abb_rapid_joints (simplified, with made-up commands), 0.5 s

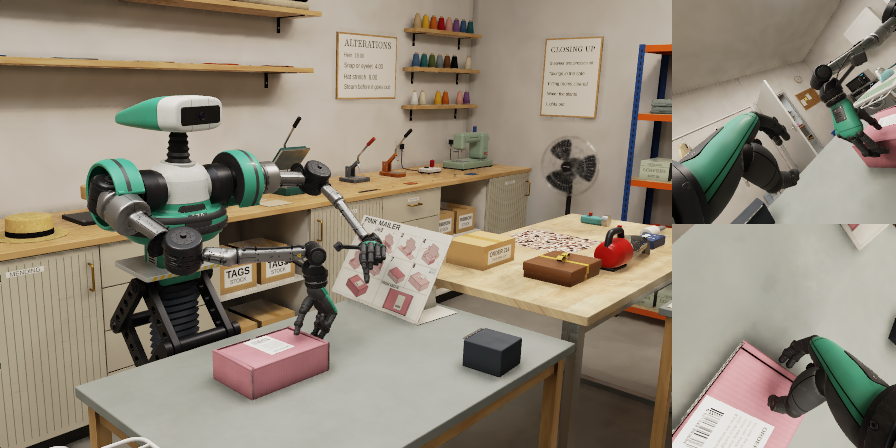R joints 70 -5 -77 58 64 -85 -29, 469 88 81, 0 -54 -84, 2 84 -54, 52, tips 15 13 125, 24 80 126, 6 80 125, -10 40 66, -22 39 59. L joints 11 90 -41 98 32 50 42, 466 330 202, 56 -59 -58, -40 43 -81, 47, tips 15 -16 124, 24 -77 125, 6 -77 126, -10 -40 66, -21 -39 60. Torso joints 308. Base. Camera 1655 -1031 726, -68 70 -21, 72 70 1
T_ROB_R: MoveAbsJ [70.0,-4.8,-77.3,57.9,64.0,-84.9,-28.7], v10, fine, tool0;
T_ROB_R: g_MoveTo 52.4;
T_ROB_R: Set_thumb [15.0,13.0,124.6];
T_ROB_R: Set_index [23.8,80.4,125.6];
T_ROB_R: Set_middle [6.2,80.2,125.4];
T_ROB_R: Set_ring [-9.8,39.9,66.1];
T_ROB_R: Set_little [-21.7,39.3,59.2];
T_ROB_L: MoveAbsJ [11.4,90.0,-41.4,97.6,31.6,49.6,42.0], v10, fine, tool0;
T_ROB_L: g_MoveTo 46.5;
T_ROB_L: Set_thumb [14.8,-15.7,124.2];
T_ROB_L: Set_index [24.2,-77.1,125.5];
T_ROB_L: Set_middle [6.1,-77.4,125.6];
T_ROB_L: Set_ring [-9.8,-39.9,66.2];
T_ROB_L: Set_little [-21.2,-38.8,60.0];
Set_torso [307.9];
Set_base [0.0,0.0,0.0];

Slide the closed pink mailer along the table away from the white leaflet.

T_ROB_R: MoveAbsJ [69.8,8.9,-78.0,72.7,67.3,-86.1,-27.2], v150, fine, tool0;
T_ROB_R: g_MoveTo 52.5;
T_ROB_R: Set_thumb [15.1,13.0,124.6];
T_ROB_R: Set_middle [6.1,80.8,125.6];
T_ROB_R: Set_ring [-9.9,40.1,65.6];
T_ROB_R: Set_little [-21.5,39.3,59.2];
T_ROB_L: MoveAbsJ [11.4,90.2,-41.4,97.8,31.8,49.6,41.9], v10, fine, tool0;
T_ROB_L: Set_thumb [14.9,-16.1,124.2];
T_ROB_L: Set_index [24.2,-76.8,125.4];
T_ROB_L: Set_middle [6.0,-76.9,125.6];
T_ROB_L: Set_ring [-9.8,-40.0,66.3];
T_ROB_L: Set_little [-20.9,-38.7,59.9];
Set_base [0.2,0.0,0.0];
